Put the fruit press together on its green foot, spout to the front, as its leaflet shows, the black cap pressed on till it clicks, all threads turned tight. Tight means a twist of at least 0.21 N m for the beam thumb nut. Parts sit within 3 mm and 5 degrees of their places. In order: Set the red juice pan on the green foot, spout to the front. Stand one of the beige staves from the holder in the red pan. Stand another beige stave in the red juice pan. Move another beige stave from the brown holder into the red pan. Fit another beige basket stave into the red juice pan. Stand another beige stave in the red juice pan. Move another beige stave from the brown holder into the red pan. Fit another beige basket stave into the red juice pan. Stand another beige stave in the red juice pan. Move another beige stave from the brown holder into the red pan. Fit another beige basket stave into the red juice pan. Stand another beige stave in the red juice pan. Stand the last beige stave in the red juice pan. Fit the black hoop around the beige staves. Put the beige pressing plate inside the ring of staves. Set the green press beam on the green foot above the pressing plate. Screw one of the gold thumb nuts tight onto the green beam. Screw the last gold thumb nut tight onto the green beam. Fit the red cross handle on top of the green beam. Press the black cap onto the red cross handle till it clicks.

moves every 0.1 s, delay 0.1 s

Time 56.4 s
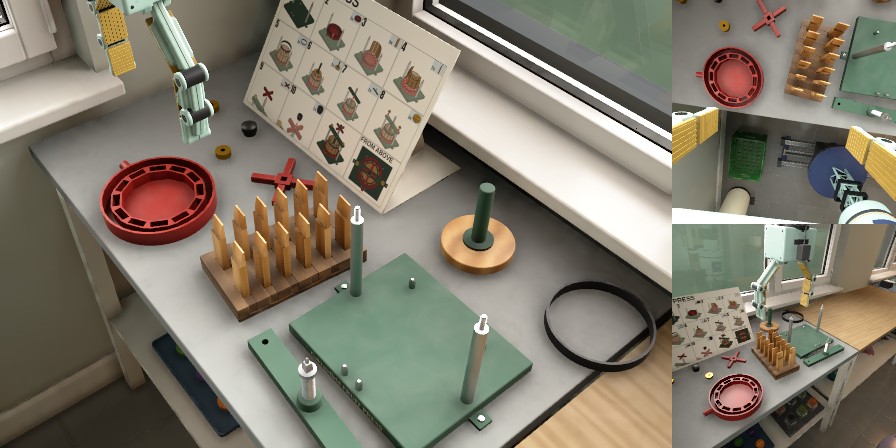C545 R442645450500600500563500422176e425503348

hold
B500504500
B500514500
B501528500
B501542500
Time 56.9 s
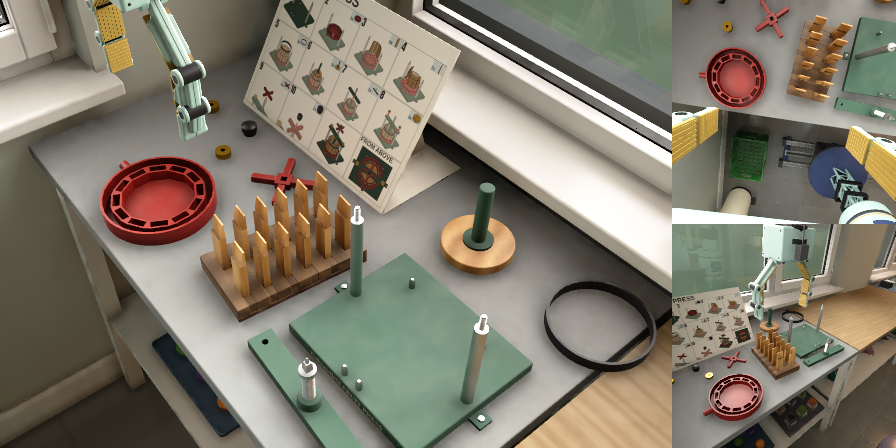C545 R441645451500600500563500422176e423503349

B500551500
B501556500
B502557500
B501554500
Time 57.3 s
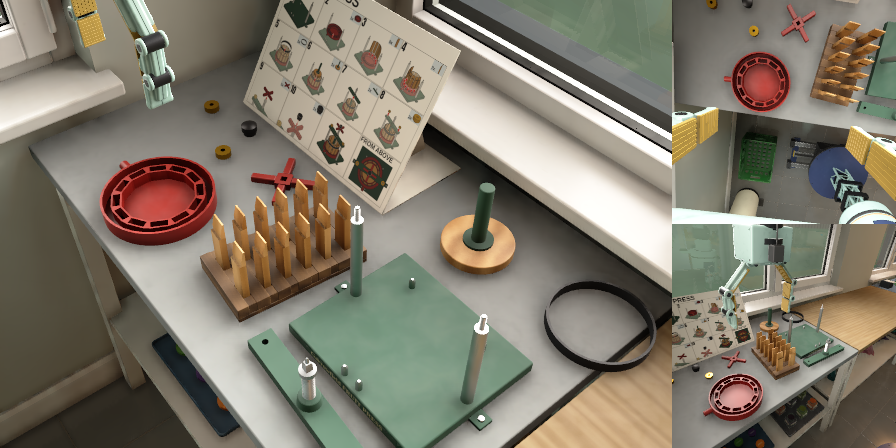C545 R426645470500600500563500422176e411503365

B500546500
B500536500
B501523500
B501510500
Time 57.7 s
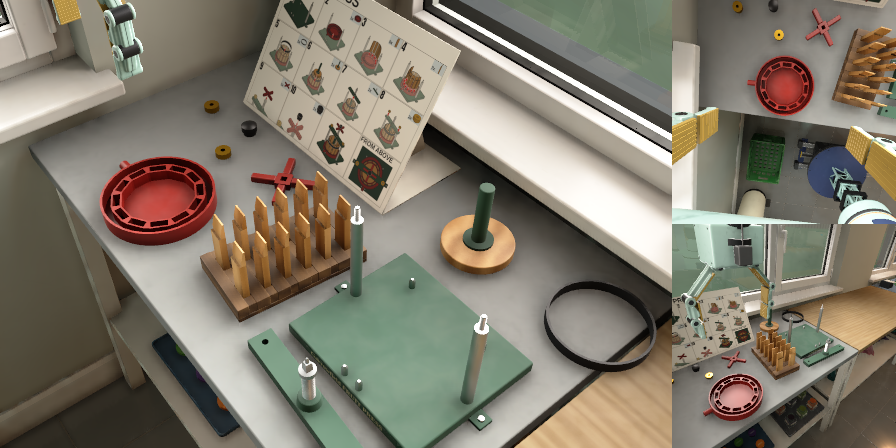C545 R414645485500600500563499422176e398503382

hold
hold
hold
hold
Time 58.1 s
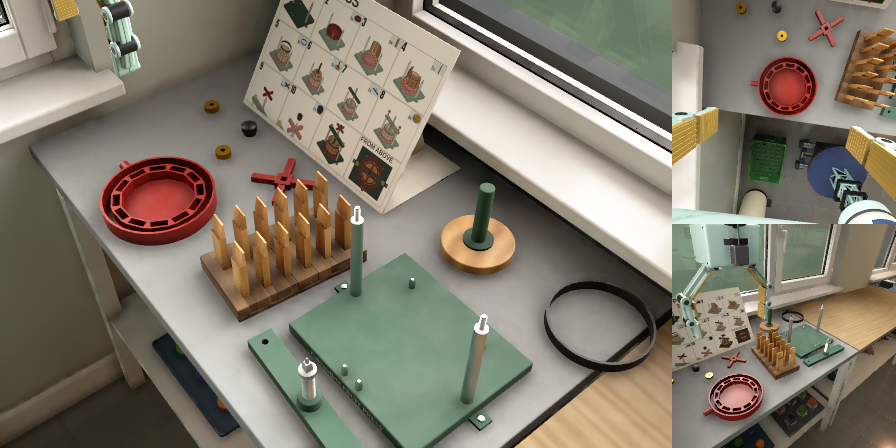C545 R414645485500600500563500422176e397503384

hold
hold
R503502499
R506506497
R510520494
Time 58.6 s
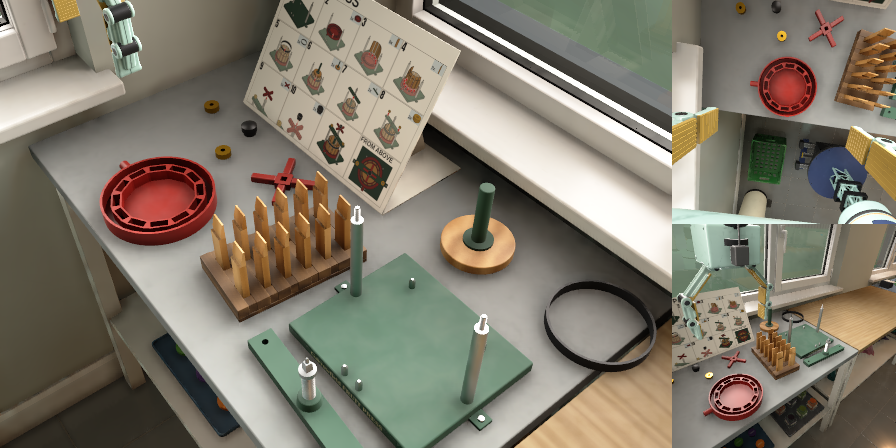C545 R415646485500600500563500422176e397503384

R513535492
R517550492500499500500
R519558490500499500460
R519560490501499500460
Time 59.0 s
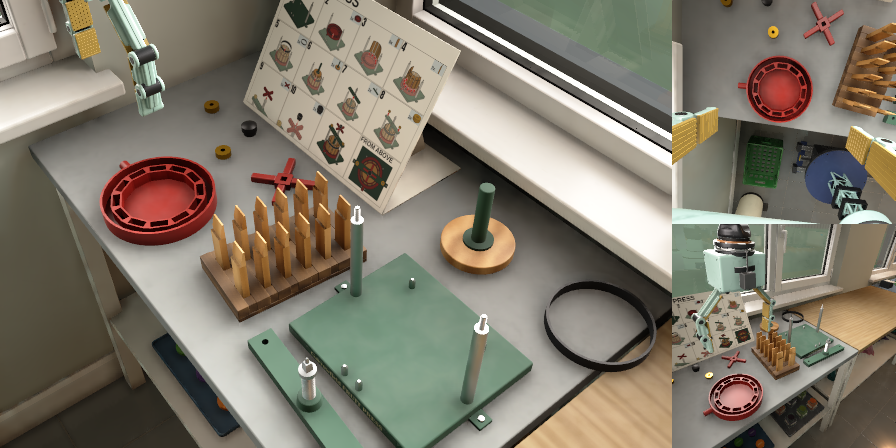C545 R421662482500600499564500423176e401507388

R519560489501499499460
R519561489501500499460
R518561490501500499460
R517558491501499499460
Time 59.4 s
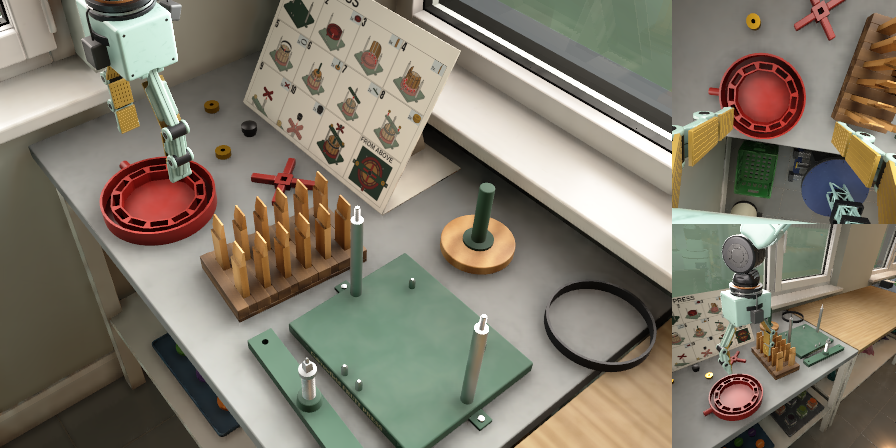C545 R429689478499600500564500423136e408518397

R515553492500499499460
R510542494500500499460
R505529497501500499460
R502513499501500499470
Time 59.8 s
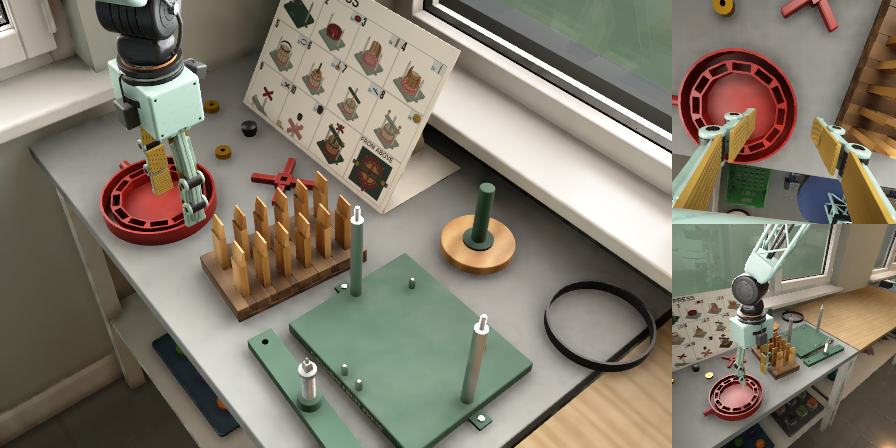C545 R434709475499600499565500424086e415530407

R501504499
hold
hold
R500508501
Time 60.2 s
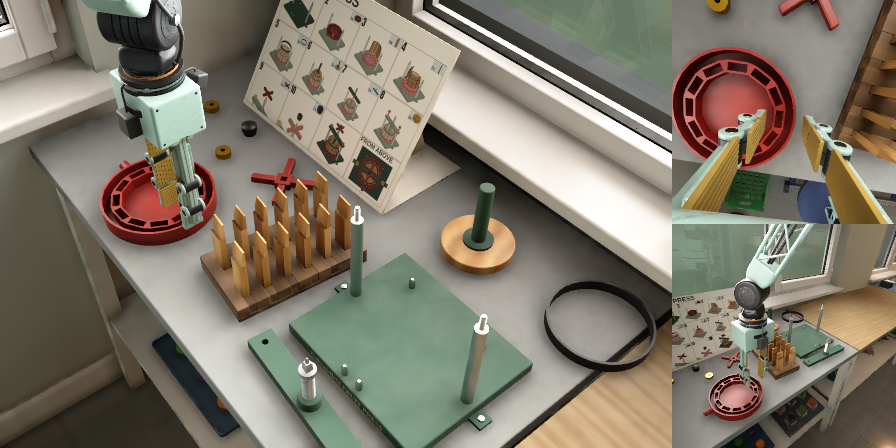C545 R435712474500600500565500424056e416532408

R500515500
R500517500
R500514499
R500509500
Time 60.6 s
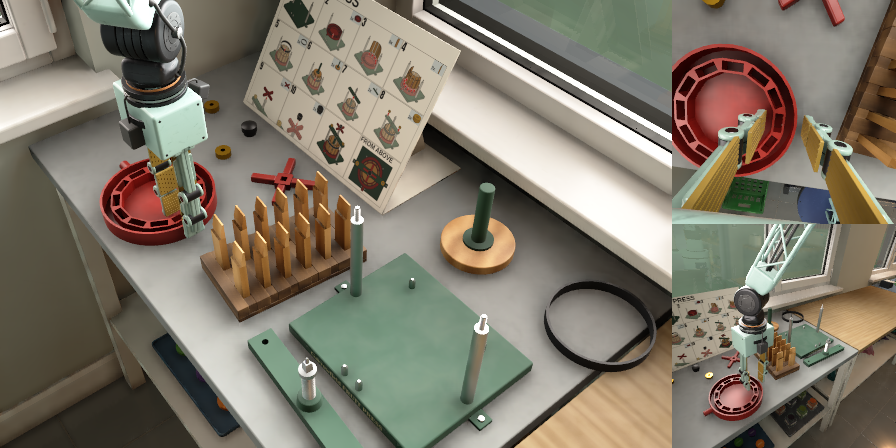C545 R435718474500600499565500424056e416535410

R500504500501500500465
R500500500
hold
hold
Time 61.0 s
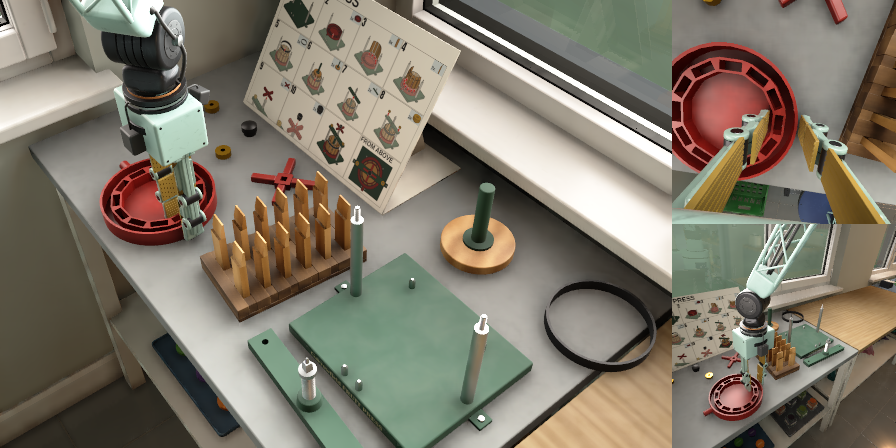C545 R435719474500600500565500424040e417536411

hold
hold
R500498500
R500488500
R500474500
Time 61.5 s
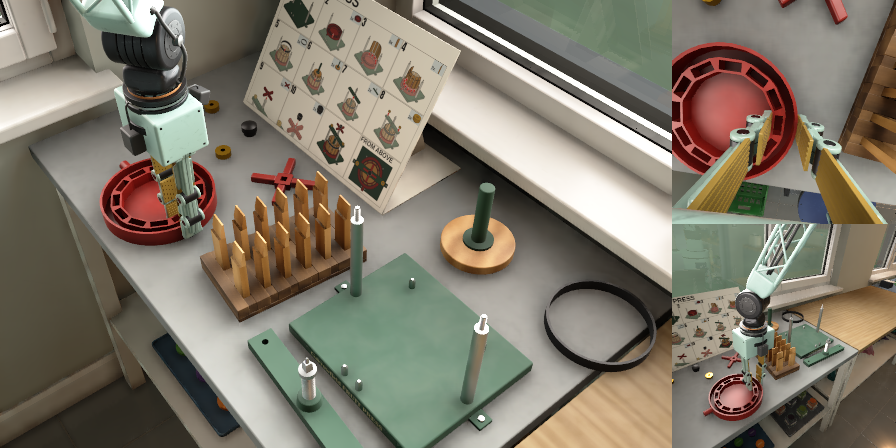C545 R435719474500600500565500424036e417536411

R500457500
R500447500
R504441498501498501500
R511445495501496501500
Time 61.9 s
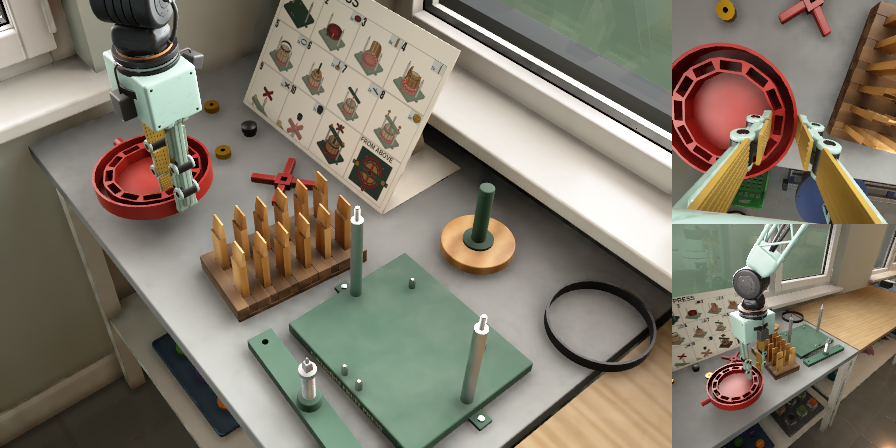C545 R435704474501600499565499424036e414527404

R525454488500490502500
R538463482500485502500
R548469478501482502500
R552472476501480501500
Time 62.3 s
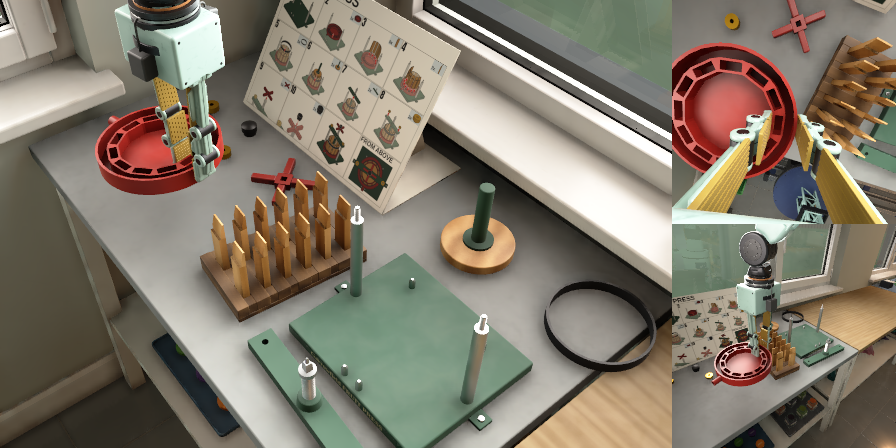C545 R447683468500600499578499438036e417515392

R553475474501479500500
R553477474501479500500
R553479474501479500500
R554481474501479500500
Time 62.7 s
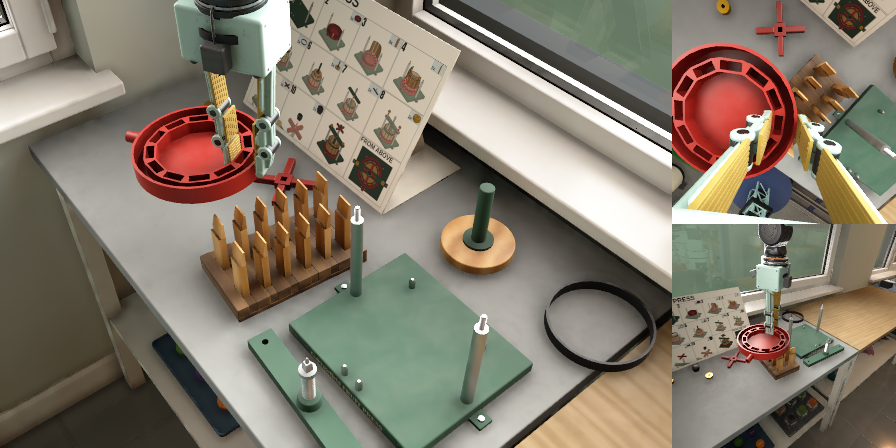C545 R470672457499600499594501467036e429510381

R555484474500478500500
R556485473500478500500
R556488474501478500500
R556490473501478501500
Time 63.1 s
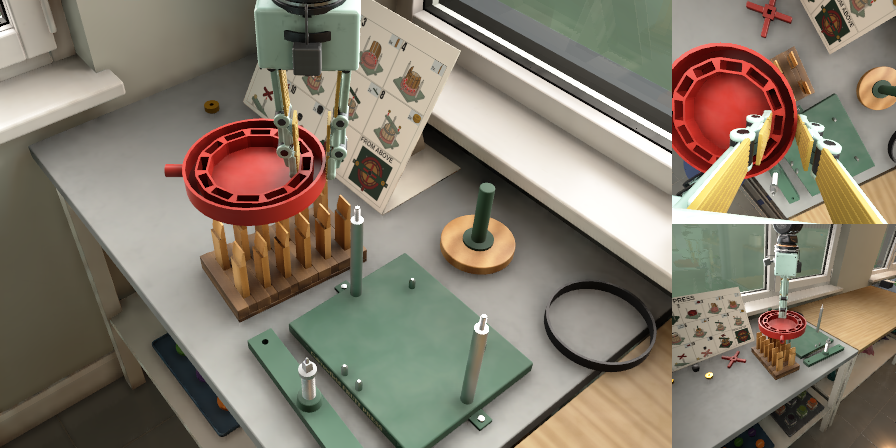C545 R491667448499600498600501497036e440508373

R556493473500478501500
R557496472500478501500
R557496472501478500500
R555499473501479500500
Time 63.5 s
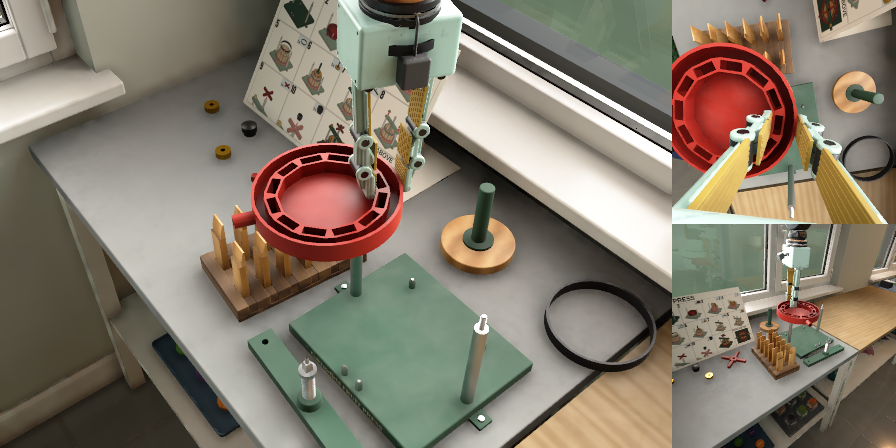C545 R515664436497600498595503531036e453511366

R549506476500481500500
R541515481499484500500
R526527488499490500500
R513540494499495500500
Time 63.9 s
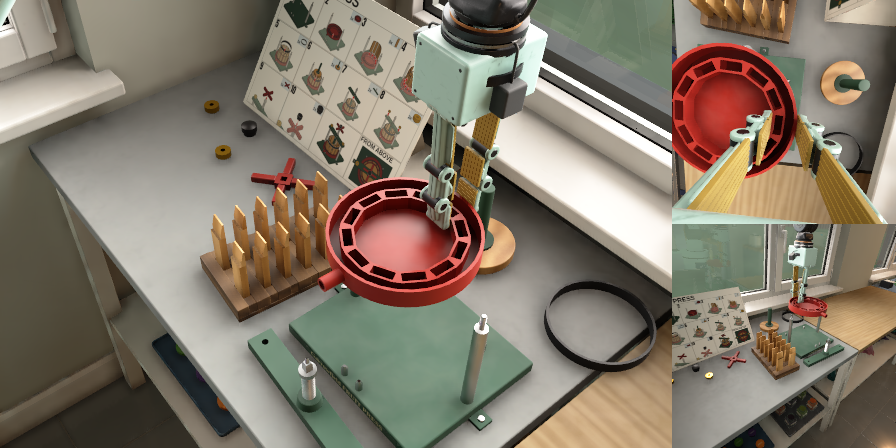C545 R538668426497600499580503560036e466516361

R504551497
R500558499
R499559500
R499553501
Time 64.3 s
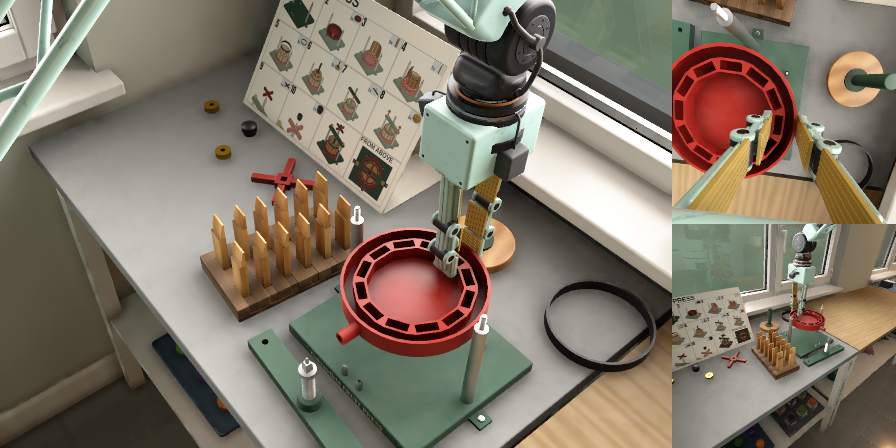C545 R540691424499600499578502562036e474526366

R498540501
R498527501
R498512500
hold
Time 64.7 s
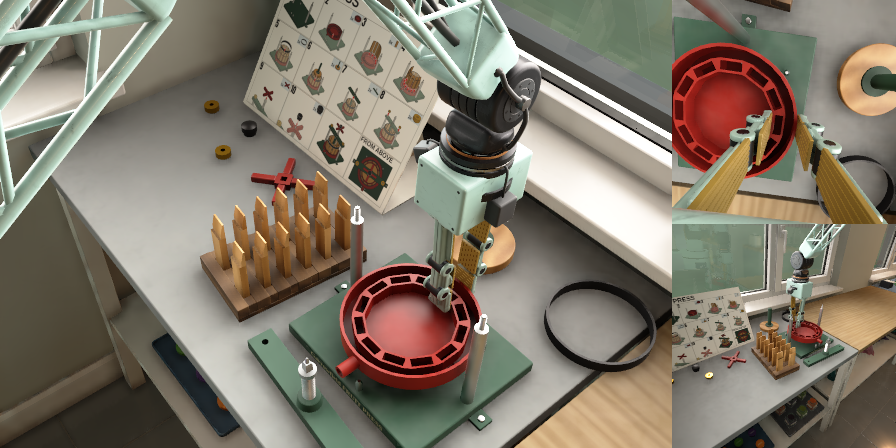C545 R540707425499600499579502562036e480537372

hold
hold
R500503500498500502500
R500507499498500503500
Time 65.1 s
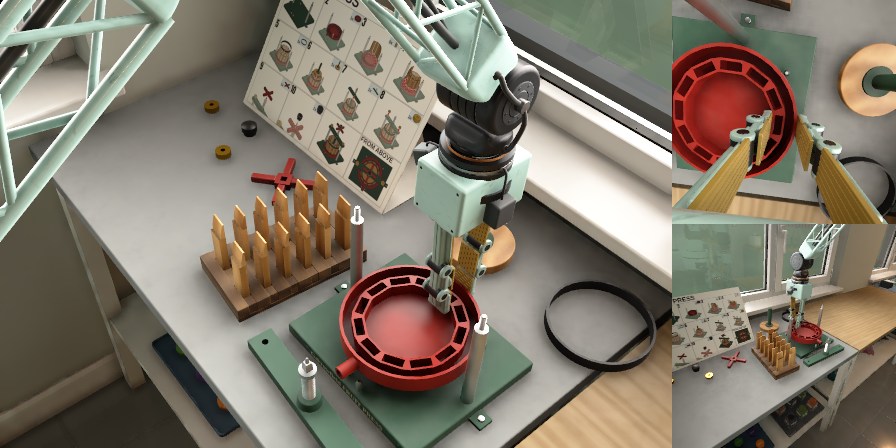C545 R540707425498600499579502562036e480537372

R500511500
R500511500
R500510500
R499509499
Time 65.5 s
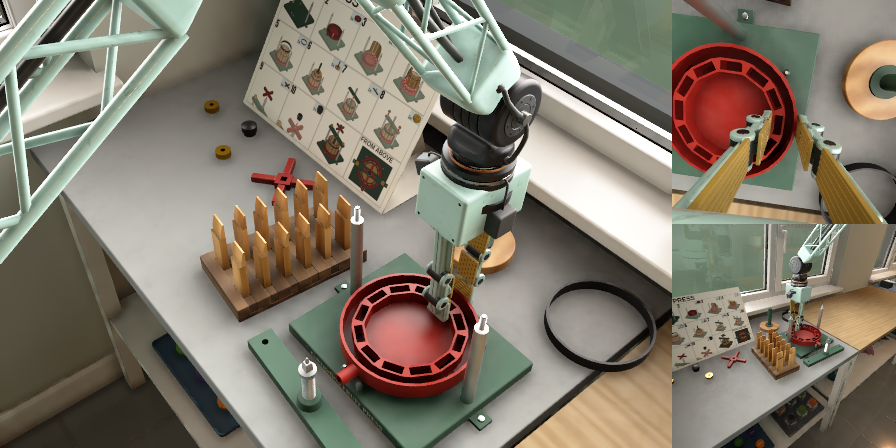C545 R540712425497600498579504562036e482541373

R499506499
hold
hold
R500498500
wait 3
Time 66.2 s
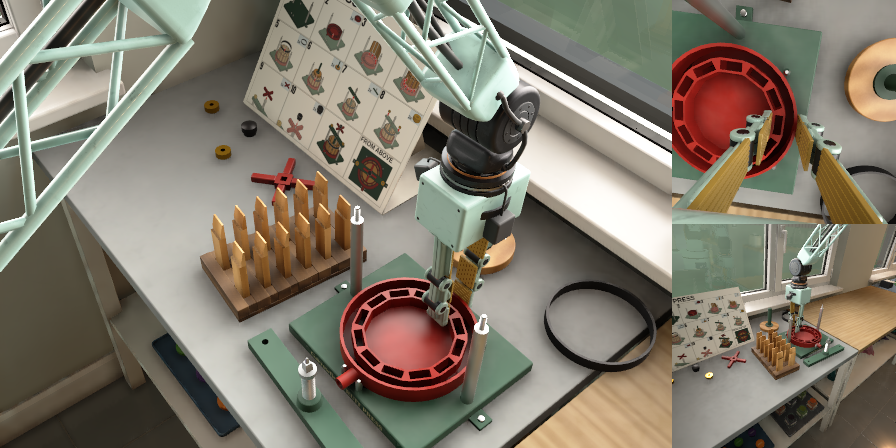C545 R540714425497600498579504562036e483542374

hold
R500500500500500500514
hold
hold
hold
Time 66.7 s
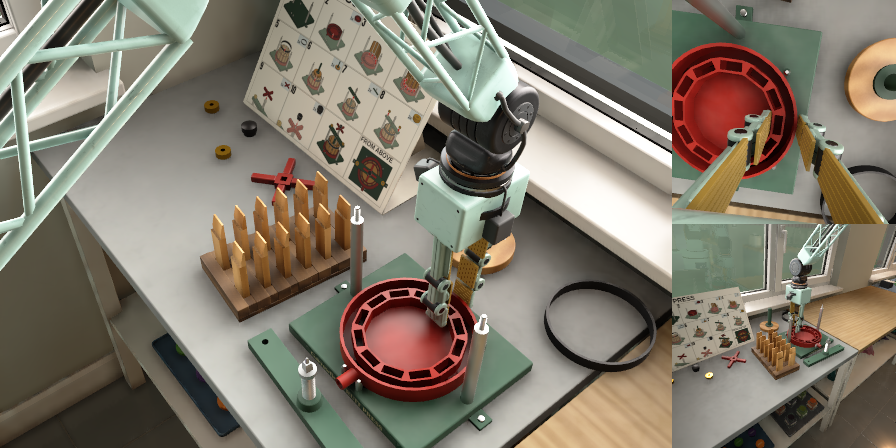C545 R540714425497600498579503562047e483542374

R500498500
R500489500
R498476499
R493462497
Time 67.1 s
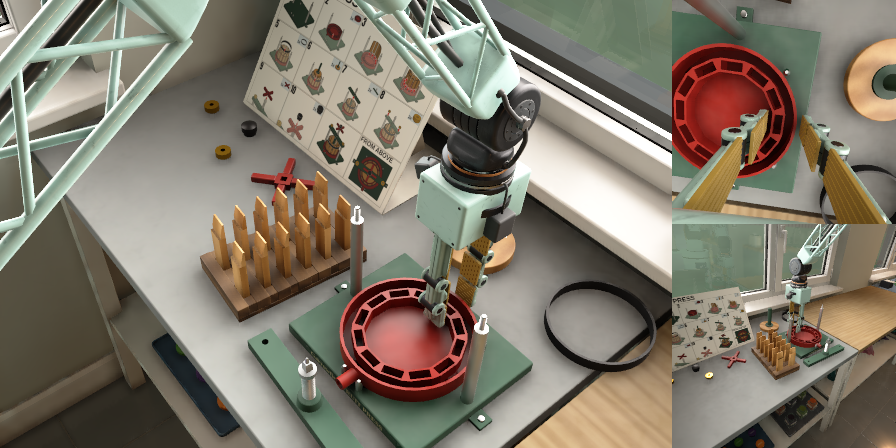C545 R540714425497600498579504562051e482541374

R486455496500500500466
R471460492499501500500
R457470489
R446482487500502500500
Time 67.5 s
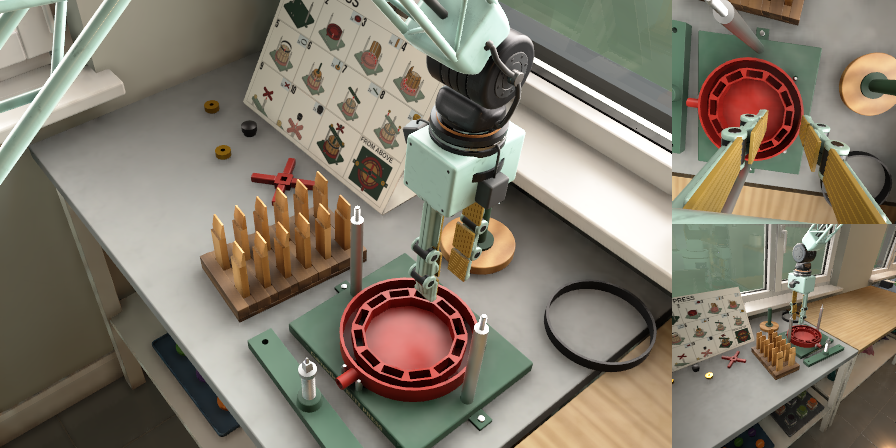C545 R533696423498600498579503561049e473528368

R441489488
R438493493499502501500
R438493501499502502500
R438493508499503502500
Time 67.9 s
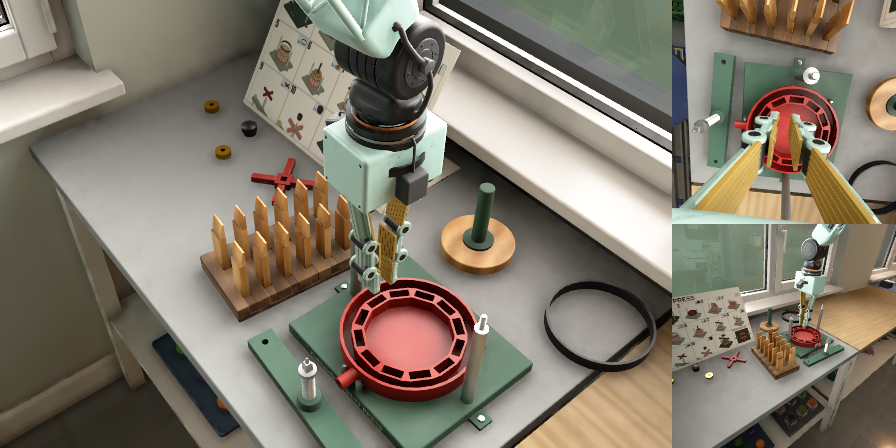C545 R509690418500600499581500559017e458513365

R439493514500503501500
R441494522500502501500
R445494527500502502500
R450497530
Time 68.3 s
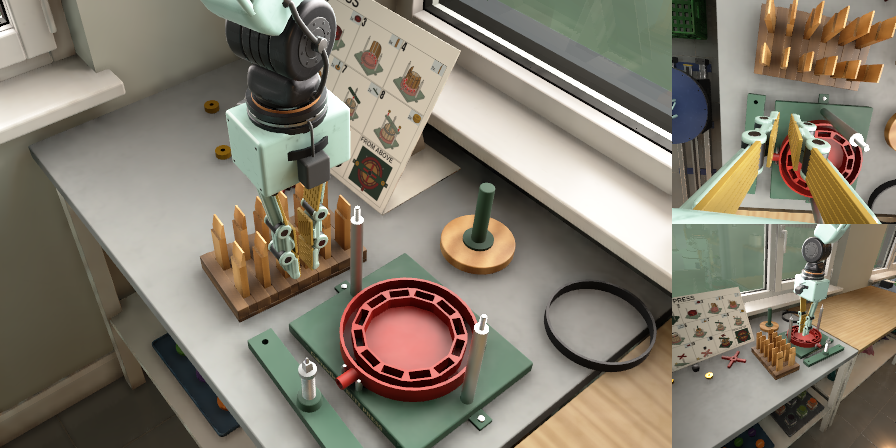C545 R483686423501600500583499556017e442506368

R456501528500501502500
R469509521
R482513513501501502500
R492509506
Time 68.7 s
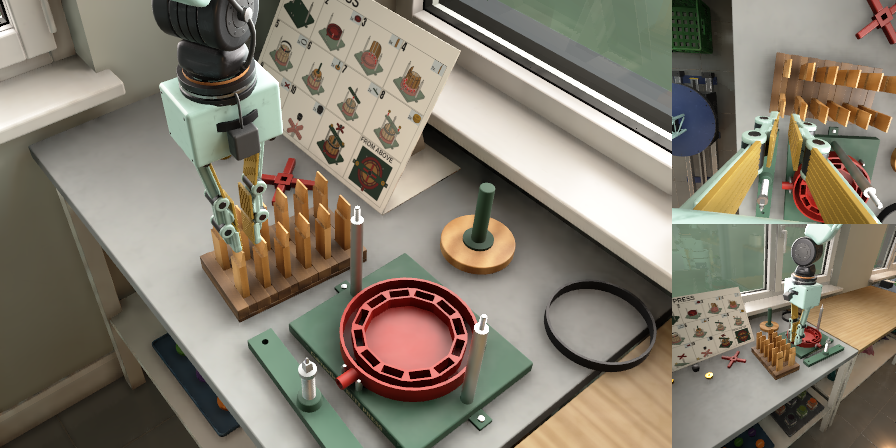C545 R466686433501600499584499554017e431506375

hold
hold
hold
R500514500500500500500
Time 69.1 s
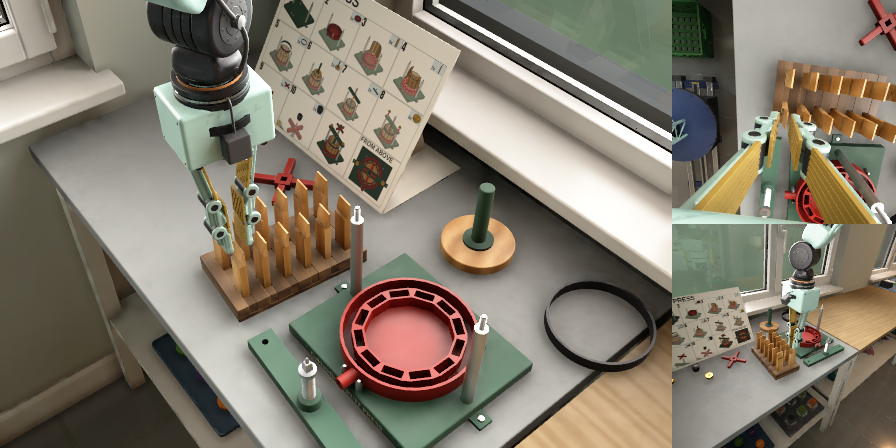C545 R463689435500600500584500554017e431507376

R500527500
R500533500
R500527500
R500517500
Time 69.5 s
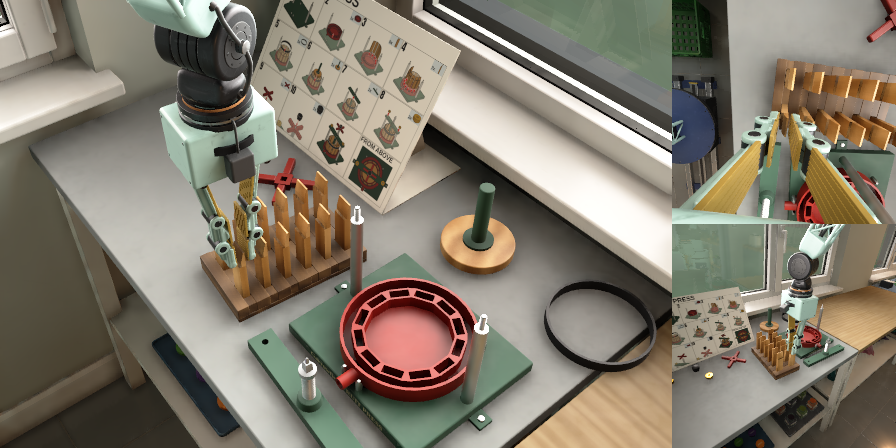C545 R463698435500600499584500554017e434513382

R500507500500500500484
R500500499
hold
hold
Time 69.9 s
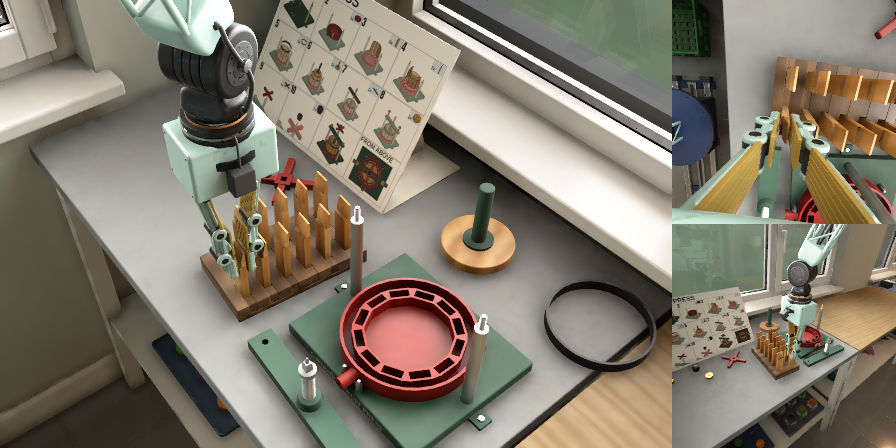C545 R463702435500600500584500554011e435515384

R500499500
R500490500
R500480499
R502476497500503500500
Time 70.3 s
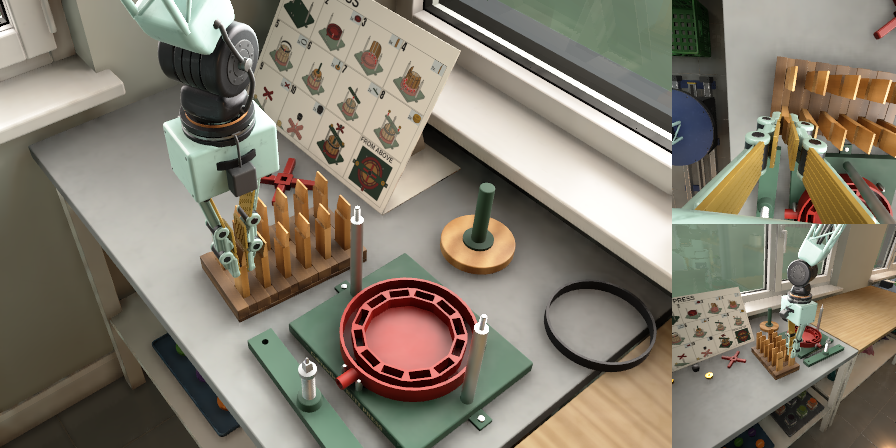C545 R463702435500600500584500554010e435514383

R506479494500508500500
R512484488500516501500
R518486481500524500500
R524488476500531500500
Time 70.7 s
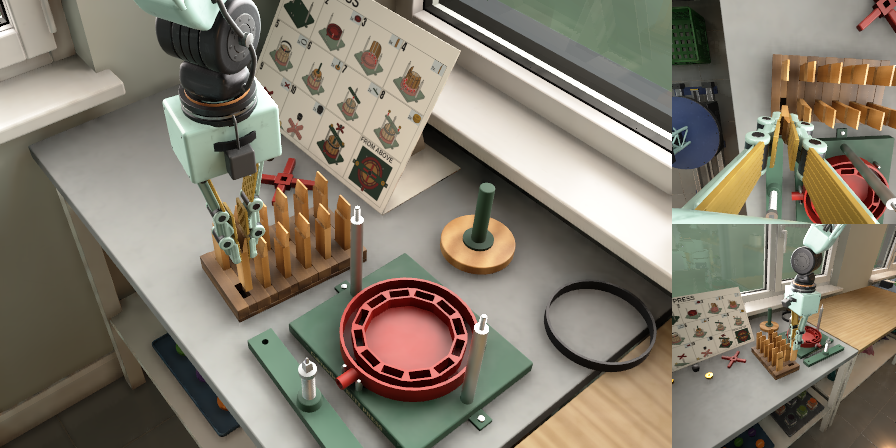C545 R465693433500600500589500546010e434508377

R527489473499536500500
R530491472499538500500
R530493474499538500500
R530494477499538499500
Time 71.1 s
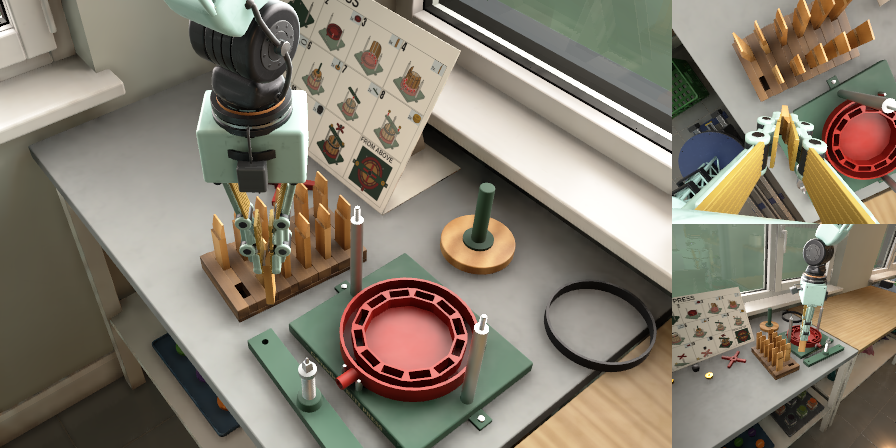C545 R475687423499600501600501499010e440504367

R530495480498537499500
R530495484498537499500
R531496488499538499500
R532497491499538499500
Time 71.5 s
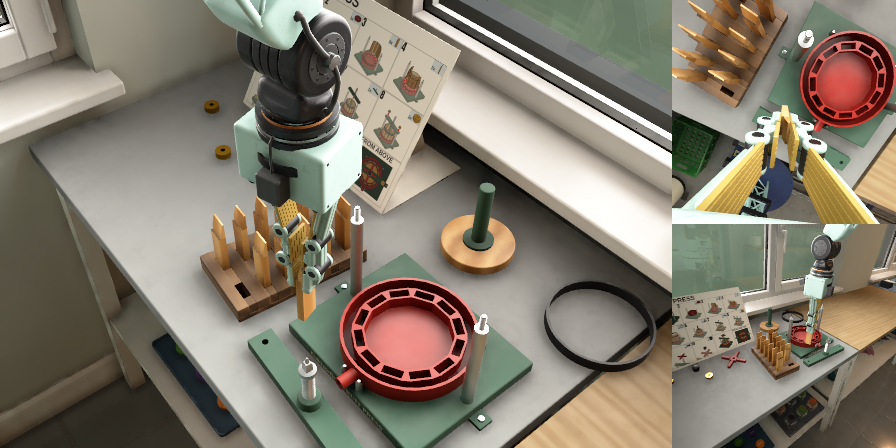C545 R490685413499600501580501439010e446504361

R533499494499538499500
R534500499499538499500
R534500502500538499500
R535500505500538499500
